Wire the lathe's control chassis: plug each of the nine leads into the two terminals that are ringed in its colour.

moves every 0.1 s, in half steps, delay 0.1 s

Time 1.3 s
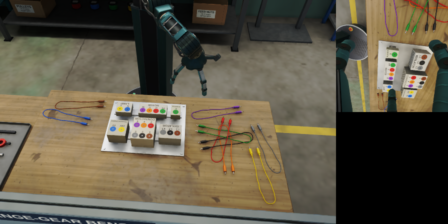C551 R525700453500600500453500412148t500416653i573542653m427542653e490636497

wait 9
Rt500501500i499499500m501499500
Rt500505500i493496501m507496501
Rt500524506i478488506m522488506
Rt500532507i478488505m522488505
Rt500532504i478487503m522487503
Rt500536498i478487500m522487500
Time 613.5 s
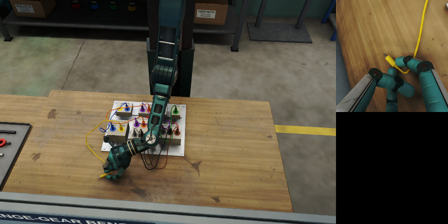C551 R435754374440576475570565529024t500530606i514508652m487508653e497684445

R500506500
hold
R500506502
hold
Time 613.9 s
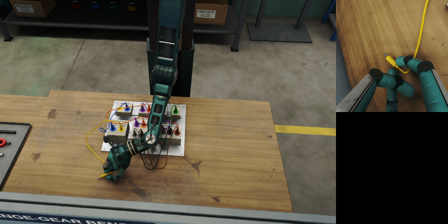C551 R435754374440576475570565529027t500529606i515509653m484509652e497684445

hold
Ri494497500m506497500
Ri488493493m512493494
hold
Ri492495495
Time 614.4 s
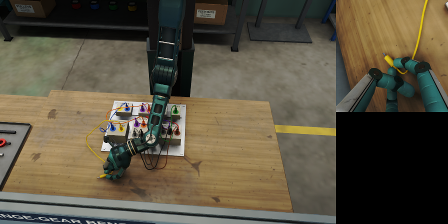C551 R435755374440576475571564529017t500529607i509505650m490506650e497684445

Ri496498498m505498498
Ri496498498m505498498
Ri495498497m505497497
hold
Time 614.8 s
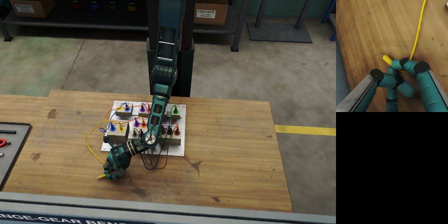C551 R435755374440576475571564529014t500529607i507504649m492505649e497684445

hold
R498504500t500500498
R498508500t500500499
hold
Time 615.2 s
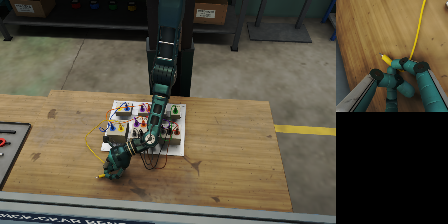C551 R435755374440576475571565529014t500529605i507504649m492504649e497684445

R500502500t500500501
R500488500500500500500
R500472500
R502462500
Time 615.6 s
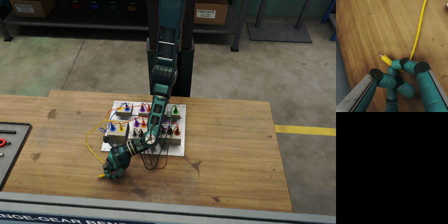C551 R435754374440576475571565529014t500530606i507504649m492504648e497684445

R502462502
R502476502
R500492500
hold
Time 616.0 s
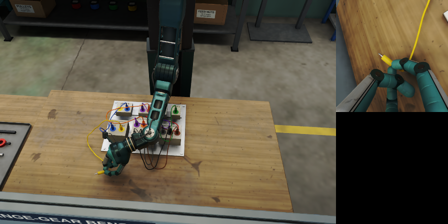C551 R435748375440576475571565529014t500530606i507504649m492504648e498686451

hold
hold
hold
R502514502
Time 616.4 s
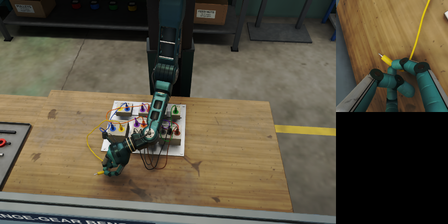C551 R435748374440576475571565529014t500530606i507504649m492504648e498686451

R504528502
R504530502
R502522500
R502512500
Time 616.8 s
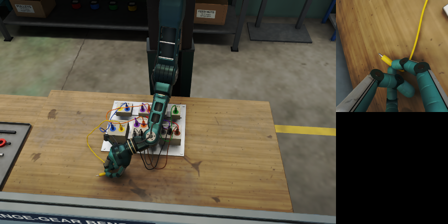C551 R436753375440576475570565529014t500529606i507504649m492504648e498685448

hold
hold
hold
Ri510506500m490506500
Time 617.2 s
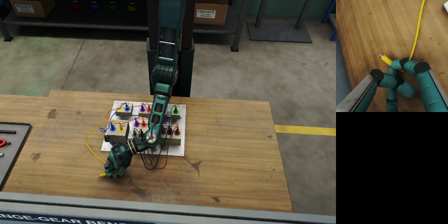C551 R436754375440576475570565529014t500530606i507504649m492504648e497685447

Ri509505499m491505499
Ri509505499m491505499
Ri505503503m496502503
Ri500500504m501499504
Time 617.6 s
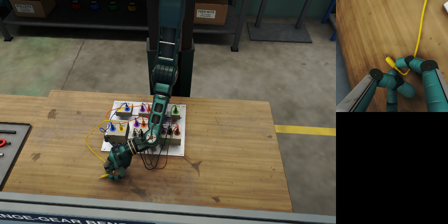C551 R436754375440576475570565529027t500530606i516509647m484509647e498685447

Ri497498503m504498503
Rt500500499i497498502m503498502
Rt500500498
hold
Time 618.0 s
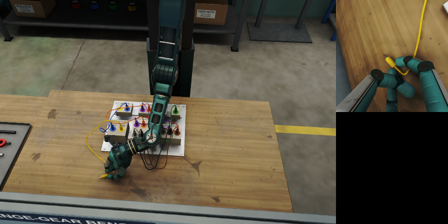C551 R436754375440576475570565529025t500530606i514508652m486508652e498685447

hold
Rt500500501
hold
Rt500500502
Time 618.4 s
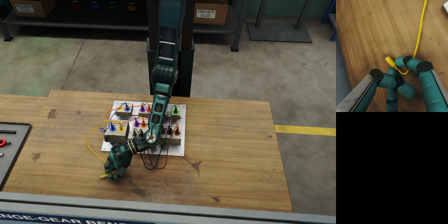C551 R436754375440576475570565529025t500530605i514508652m486508652e498685447

R500502498500502500500t500500501
R502504496500506500500
R502506496
R502510498
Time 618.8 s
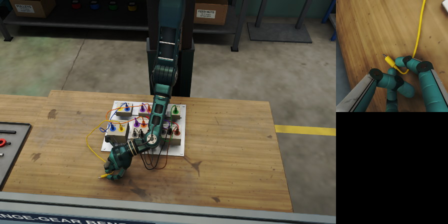C551 R436754374440576477571565527025t500530606i514508652m486508652e497684445

R502510500
Ri501500501m499501501
Ri502501502m497501502
Ri503502503m496502503
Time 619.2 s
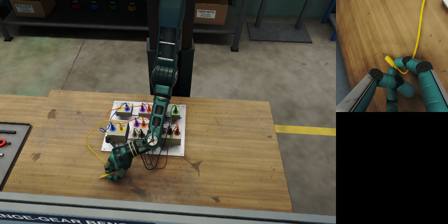C551 R436754374439576477571565527022t500530606i512507652m488507652e497683443

Ri504503503m495503503
Ri488493493m512493493
hold
Rt500499497i491494494m510494494
Rt500499498i494497497m506497497
